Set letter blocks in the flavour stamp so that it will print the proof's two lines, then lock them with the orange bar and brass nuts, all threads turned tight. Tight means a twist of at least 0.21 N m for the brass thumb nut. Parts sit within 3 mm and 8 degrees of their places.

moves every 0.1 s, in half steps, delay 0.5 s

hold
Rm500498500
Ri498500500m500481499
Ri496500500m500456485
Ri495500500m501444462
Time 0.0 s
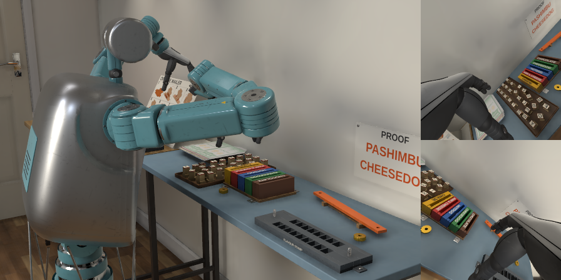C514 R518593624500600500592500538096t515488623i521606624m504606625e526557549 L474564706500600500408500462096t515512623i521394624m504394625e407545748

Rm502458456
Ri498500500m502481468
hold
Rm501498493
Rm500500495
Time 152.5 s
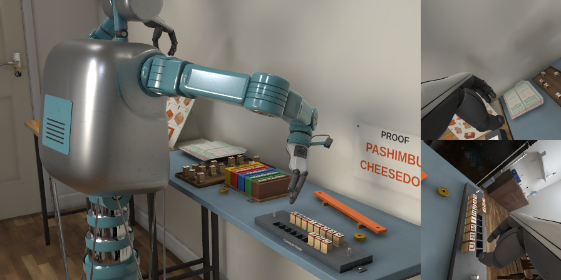C514 R551624597478597496507497400015t515525625i515568626m506543574e537551565 L458539752500600500423500436039t515481624i524426625m506426625e391532772

R467500631512400497500e517500572
R469500629514400497500e511494557
R470502628512400499500e510492543
R470502628513398503500e506488534
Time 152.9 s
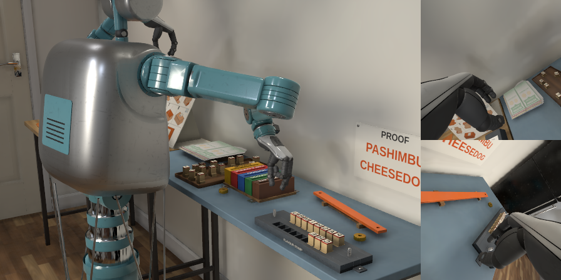C514 R544624628493599488579498438015t515525625i515568626m506543574e544556583 L458539752500600500423500436039t515481624i524426625m506426625e390532772

R473502630512398506500e506482525
R473500630512398507500e504480524
R473500630511398510500e503478530
R475500629509400510500e503474547
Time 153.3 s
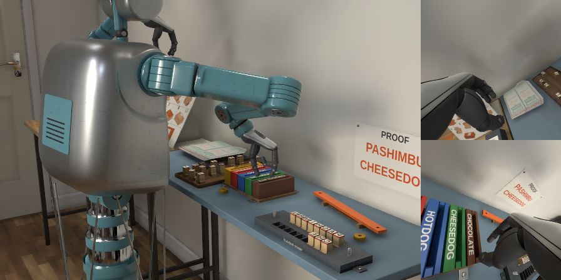C514 R537624656502600494600499507015t515525625i515568626m506543574e546556596 L458539752500600500423500436039t515481624i524426625m506426625e390532772

R479502622507406511500e501468564
R479502614505412513500e495458583
R484498598505426511500
R492494578504444509500e484464580
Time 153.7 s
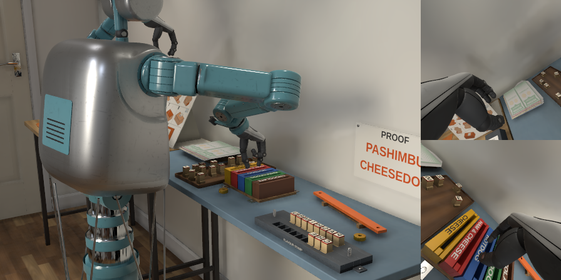C514 R530624683499600501569500573015t515525625i515568626m506543574e548552603 L458539752500600500423500436039t515481624i524426625m506426625e390532772

R497496564503456505500e485496557
R495498559503460503500e487538540
R493500557501458504500e484568537
R489504560499456506500e472582548
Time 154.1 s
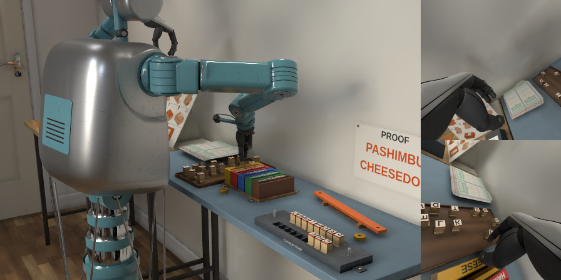C514 R525625704492600500518502598015t515525625i515568626m506543574e546544620 L458539752500600500423500436039t515481624i524426625m506426625e390532772

R488508562499452506500
R486512563499450504500
R488518552501460504500
R492528529500478502500
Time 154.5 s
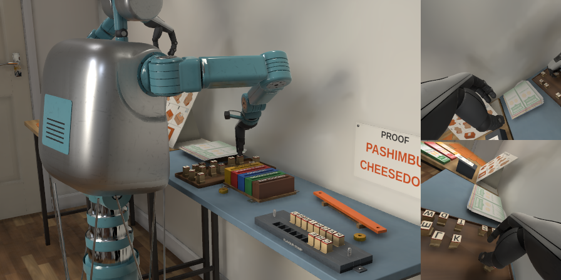C514 R523625717488599497485501599015t515525625i515568626m506543574e543549631 L458539752500600500423500436039t515481624i524426625m506426625e390532772

R500526510500492500500
hold
R504502501501500498500
hold
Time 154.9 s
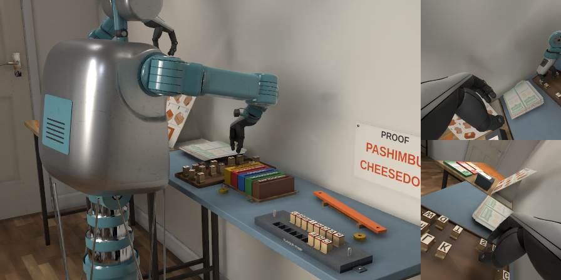C514 R519627731485598491450500587015t515525625i515568626m506543574e532562648 L458539752500600500423500436039t515481624i524426625m506426625e390532772

hold
R492502502
R487506505
R489520505
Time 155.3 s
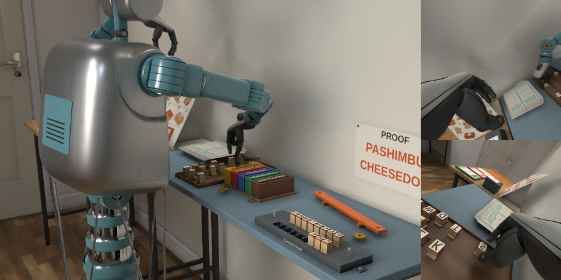C514 R519630732485598491447500585015t515525625i515568626m506543574e528565651 L458539752500600500423500436039t515481624i524426625m506426625e390532772

R494530501
R498530500
R500520500t500504500i501495500
R498510500t500506500i501493500
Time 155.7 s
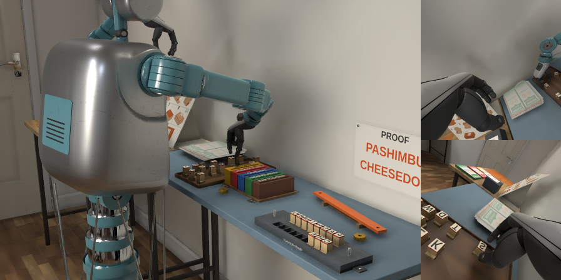C514 R519630733486599491447500585015t515525625i515568626m506543574e528565651 L458539752500600500423500436039t515481624i524426625m506426625e390532772

R500504500i501493500
Rt500505500i501493500
Rt500505500i501493500
Rt500504499i500494498m500500499
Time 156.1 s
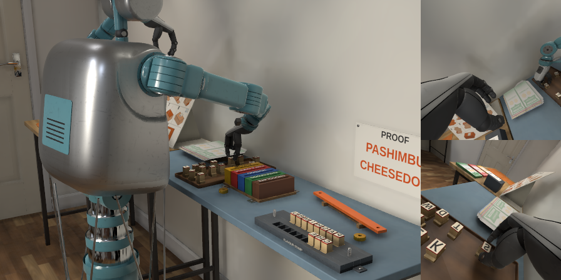C514 R517636733485599491447500585015t515525625i515568626m506543574e525568652 L458539752500600500423500436039t515481624i524426625m506426625e390532772

Rt501511496i501488495m500500497
Rt502518493i503483492
R500498500t502520493i503483493m500500497
R500486500i503482493m500500497
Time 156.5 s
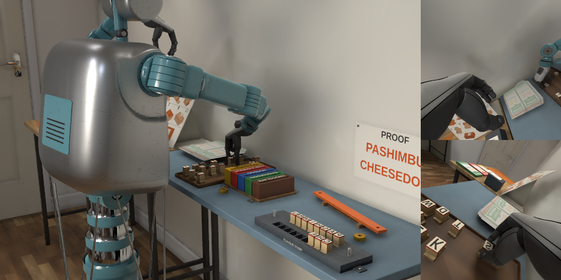C514 R517637733486599491447500585006t515531625i516561627m506543575e525568652 L458539752500600500423500436039t515481624i524426625m506426625e390532772

R500470500m500500497
R500444500m500500497e524462490
R501424498m500500497
R505430485498496500500
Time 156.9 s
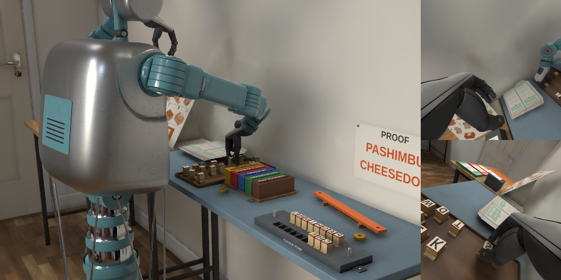C514 R517637733486599491447500585005t515532624i516559625m506543572e525568652 L458539752500600500423500436039t515481624i524426625m506426625e390532772

R507450461498490500500m500500497
R515474425498480500500
R524490392500472500500m500500497
R528500374498466500500e546494407
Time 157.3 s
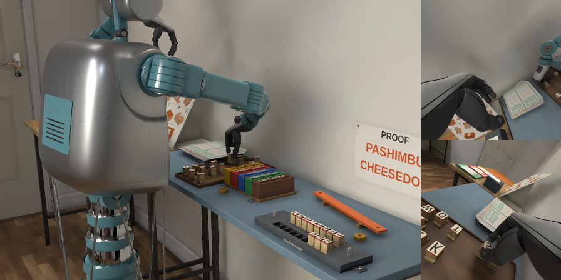C514 R517626733486599491447500585005t515532624i516559625m506544568e530562650 L458539752500600500423500436039t515481624i524426625m506426625e390532772

R527502370498464500500e538492409
R527502370498464500500m500501498e530492409
R527502368498464499500
R527502368498466499500
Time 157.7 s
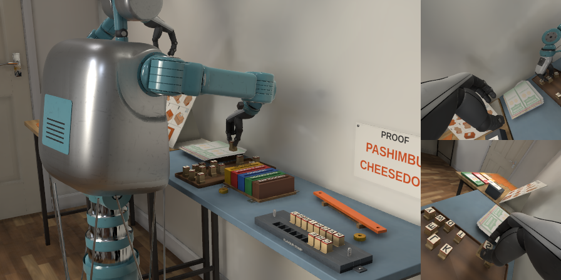C514 R520619722487599489439501579005t515532624i516559625m506544566e539558638 L458539752500600500423500436039t515481624i524426625m506426625e390532772

R527502368496466501500
R527502368496464501500e505490415
R529500370498464499500e501484416
R529500370498464499500e494486415
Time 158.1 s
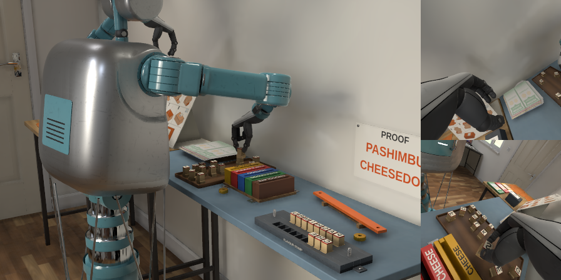C514 R526619695491599486421502562005t515532624i516559625m506544563e546556618 L458539752500600500423500436039t515481624i524426625m506426625e390532772

R527502368498464499500e491488416
R527502368498466499500e485486417
R529502368498466499500e478488417
R529500368498464500500e473488420
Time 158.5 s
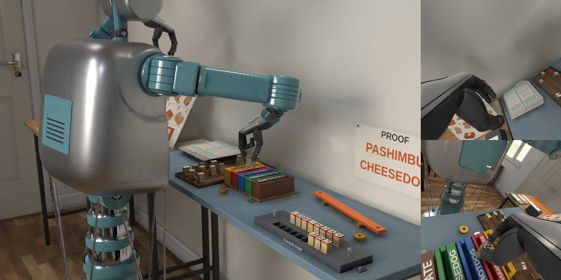C514 R532619668496599484409503541005t515532624i516559625m506545562e547554599 L458539752500600500423500436039t515481624i524426625m506426625e390532772

R529502368498464499500e470486423
R529502368498464499500e466484426
R529500368498466499500
R529500368500466498500
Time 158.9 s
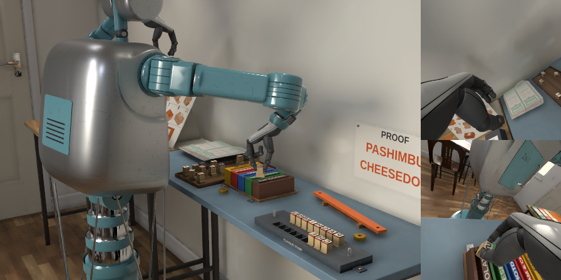C514 R538619641502599483402505517005t515532624i516559625m506545562e544551581 L458539752500600500423500436039t515481624i524426625m506426625e390532772

R527500368500464498500
R527502368498464499500
R529502368498466499500
R530500372500466498500
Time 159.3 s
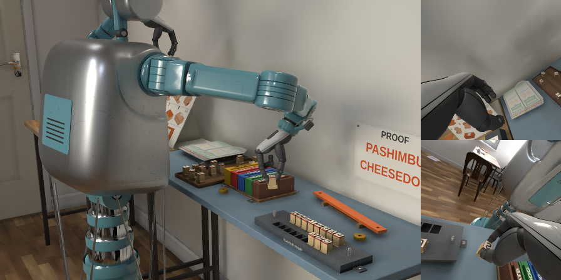C514 R544619613507598484400506492005t515532624i516559625m506545562e537548565 L458539752500600500423500436039t515481624i524426625m506426625e390532772

R526502381500468498500
R518510418498478499500
R508520457498488500500
R505536485
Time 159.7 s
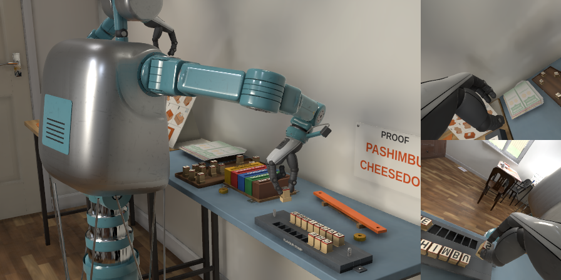C514 R549619586512598486406507468005t515532624i516559625m506545562e526546551 L458539752500600500423500436039t515481624i524426625m506426625e390532772

R503546495
R500540500
R500526500
R500512500
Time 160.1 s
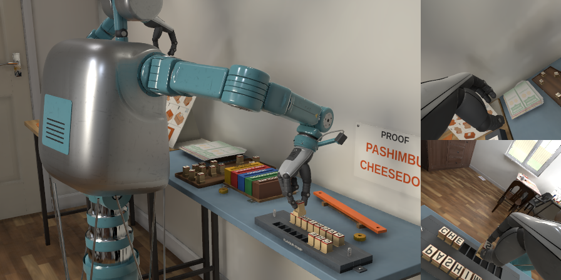C514 R554621566515598489413508451005t515532624i516559625m506545562e519543545 L458539752500600500423500436039t515481624i524426625m506426625e390532772

hold
hold
hold
R500510500501500498500
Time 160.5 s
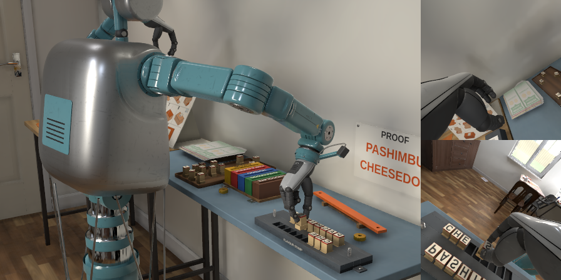C514 R554629565515598489414507450005t515532624i516559625m506545562e522545547 L458539752500600500423500436039t515481624i524426625m506426625e390532772

R500518500
R500518498
R500512500
R498506499
R495504497500502502500
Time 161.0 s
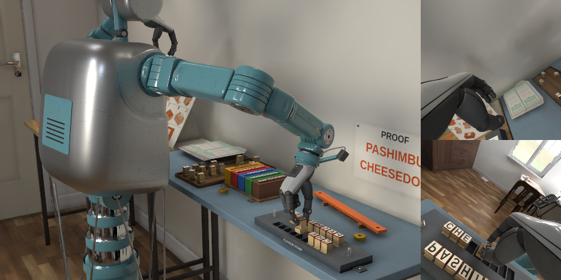C514 R554630565515598489414508450005t515532624i516559625m506545562e522545547 L458539752500600500423500436039t515481624i524426625m506426625e390532772

R500504500494502510500
R507508504490500517500
hold
R502502501497500505500
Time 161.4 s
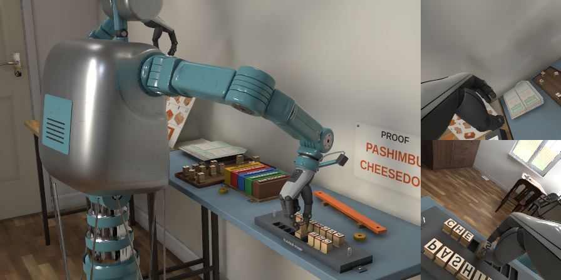C514 R554633565516598490414509450005t515532624i516559625m506545562e523546548 L458539752500600500423500436039t515481624i524426625m506426625e390532772

hold
hold
hold
R502506501499500502500
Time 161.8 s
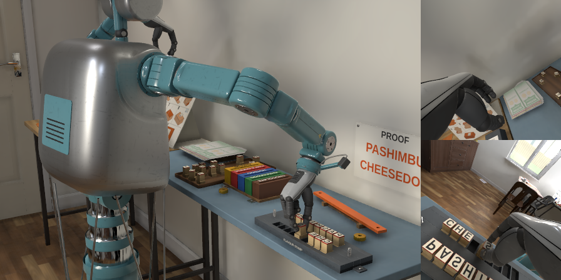C514 R554634565508599485413500451005t515532624i516559625m506545562e527548552 L458539752500600500423500436039t515481624i524426625m506426625e390532772

R502510501497500505500t501514496i502487496
Rt500505499i501495499
Rt500499500i500501500
Rt500498500
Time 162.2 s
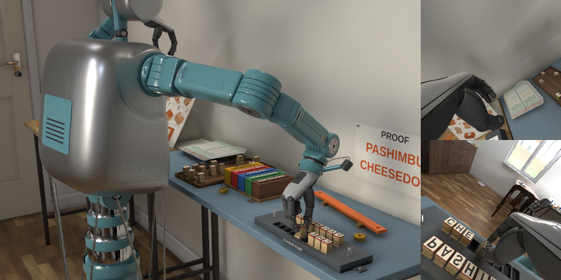C514 R555634565507599485413499451005t515532624i516559625m506545562e527548552 L458539752500600500423500436039t515481624i524426625m506426625e390532772

Rt500498500i500501500
Rt500498500i499502500
Rt500495500i499507500m500500502
hold
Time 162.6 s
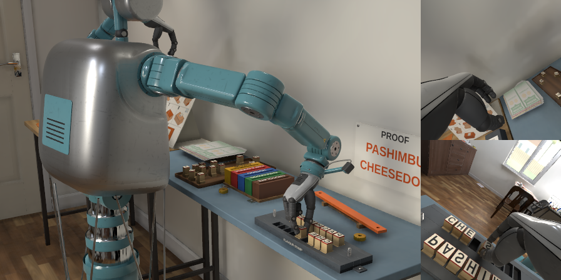C514 R555636565505598483413496451007t515531624i516560626m506545562e528549554 L458539752500600500423500436039t515481624i524426625m506426625e390532772

Rt500498500m500499507
Rm500499504
R500498500m500499507
R500482500m500500505
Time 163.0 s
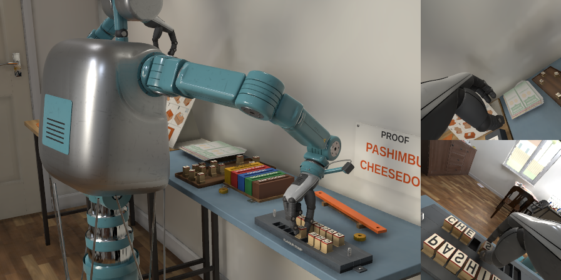C514 R555636565505598483413496451011t515528624i515563626m506545563e528549554 L458539752500600500423500436039t515481624i524426625m506426625e390532772

R500464502m500500505
R496446509
R489440523m500500502
R473458560500498500500
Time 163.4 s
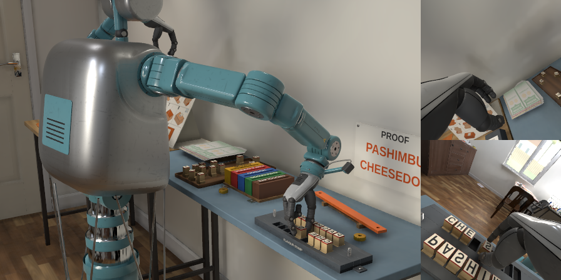C514 R555635565505598483413496451015t515526624i515568626m507543569e528549554 L458539752500600500423500436039t515481624i524426625m506426625e390532772

R459484596
R450500619500498500500
R445502624502498500500e543514552
R443502624502498500500e548512565
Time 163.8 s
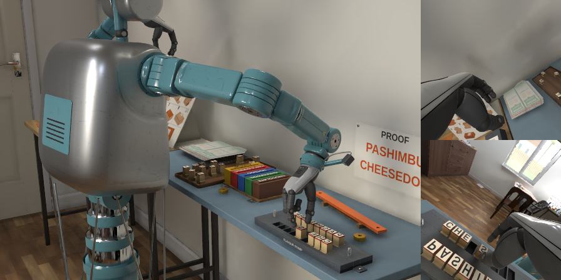C514 R554625567506598483413497451015t515526624i515568626m507543573e526546551 L458539752500600500423500436039t515481624i524426625m506426625e390532772

R445500626500498500500e551516576
R443502626500498502500e549522587
R443504626502498501500e546520598
R443504626502498500500
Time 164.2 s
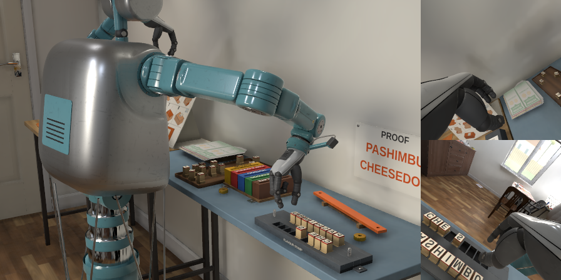C514 R545623587506598483414497449015t515526624i515568626m507543574e532549558 L458539752500600500423500436039t515481624i524426625m506426625e390532772

R445502626502498500500
R445502626502498500500
R445502624502498500500e513520624
R443502624502498500500e502516629
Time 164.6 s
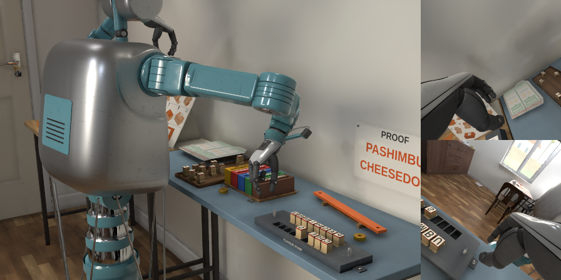C514 R534624613507598484415497448015t515526624i515568626m507543574e542552576 L458539752500600500423500436039t515481624i524426625m506426625e390532772

R445500626502496500500e489516628
R443500626e476518627
R443502624e466516625
R445502624502498500500e455512622
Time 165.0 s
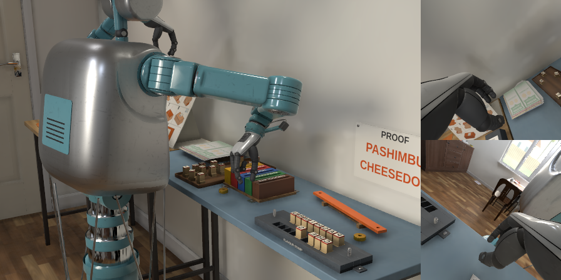C514 R522624639508598484416498446015t515526624i515568626m507543574e547557601 L458539752500600500423500436039t515481624i524426625m506426625e390532772

R445502624502496500500e442508620
R445502624e429506617
R447502623504498499500e415506612
R451510616504496499500e403504603
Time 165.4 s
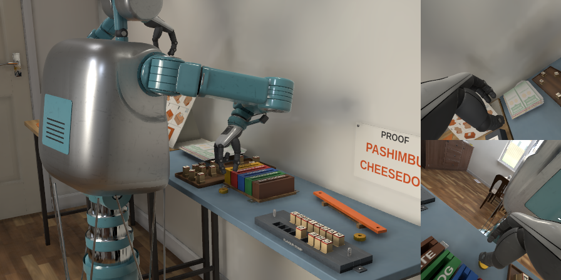C514 R510624665509598484417499444015t515526624i515568626m507543574e542561628 L458539752500600500423500436039t515481624i524426625m506426625e390532772

R458518600
R473528562
R490530527
R501522506
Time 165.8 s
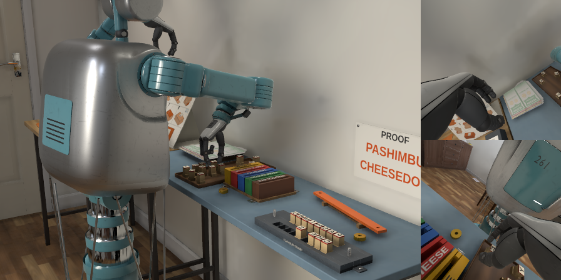C514 R497625694509598485418499443015t515526624i515568626m507543574e527562653 L458539752500600500423500436039t515481624i524426625m506426625e391532772

hold
hold
hold
hold
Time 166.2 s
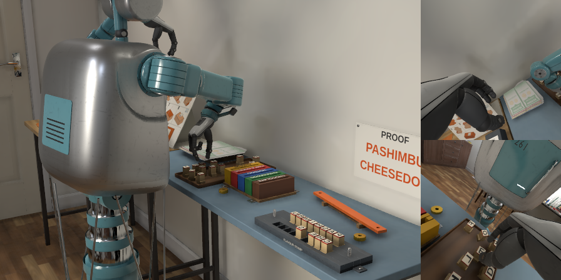C514 R490629709509599486419499442015t515526624i515568626m507543574e510565666 L458539752500600500423500436039t515481624i524426625m506426625e390532772

R501502494
R499506488
R499518488
R501528494
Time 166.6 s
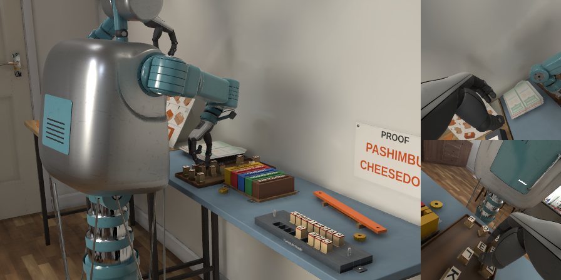C514 R490630709510599486419500442015t515526624i515568626m507543574e510565666 L458539752500600500423500436039t515481624i524426625m506426625e390532772

R500528498
R500520500t500503500i500495500e488518501
R500510500t500505500i501493500
Rt500505500i501493500
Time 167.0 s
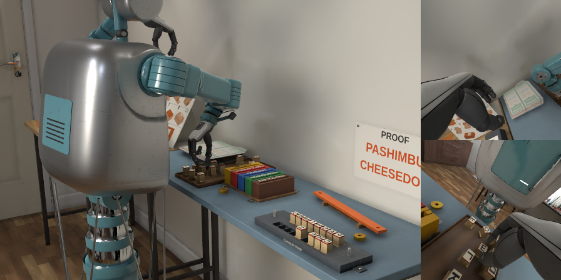C514 R490632707510599486419500442015t515526624i515568626m507543574e512566665 L458539752500600500423500436039t515481624i524426625m506426625e390532772

Rt500505500i501493500
Rt500504500i501493500
Rt500503499i500495498
Rt501510497i502489496m500500498
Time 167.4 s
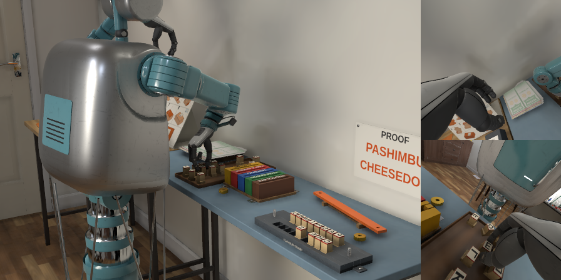C514 R490636707509599486419500442011t515528624i515565626m507543574e510569665 L458539752500600500423500436039t515481624i524426625m506426625e390532772

Rt502517494i503484493m500500497
R500498500t502519493i503483493
R500484500t502519494i503482493m500500497
R500468500m500500497
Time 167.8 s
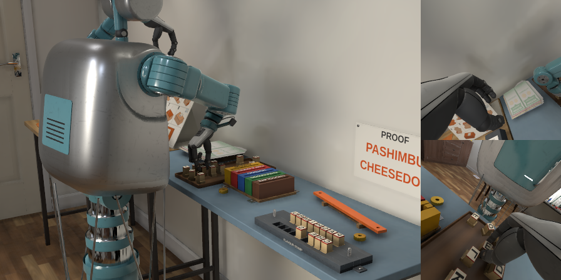C514 R490636707510599486419500442006t515530625i516560626m507543574e510569665 L458539752500600500423500436039t515481624i524426625m506426625e390532772

R501446498m500500497
R504432489m500500497
R521448456
R537476420500502498500m500500497e585492427
